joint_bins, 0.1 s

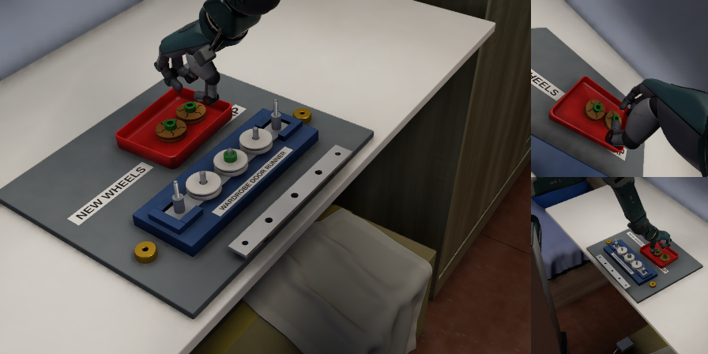R joints 67 80 80 -19 0, 317 -562 67, 1 -3 -100, 39 -92 3, 14, tips 18 26 106, 17 67 107, 6 44 74. Torso joints 937. Base. Camera 600 249 639, -34 -68 -65, -88 47 -3

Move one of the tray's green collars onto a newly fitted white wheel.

129 133 120 131 128 38 128 128 128 128 128 128 128 128 128 128 128 128 128
